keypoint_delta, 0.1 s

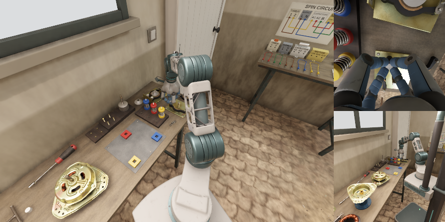R 25 628 681, 0 100 0, 95 0 30, 11, tips 0 -15 156, 15 0 157, 0 15 157, -16 0 157. Base. Camera 1532, 0 73 69, 100 0 0

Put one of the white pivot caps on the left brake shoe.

R500505500510500503490500497t500518489i470501479m500469479r530501479 B500500500
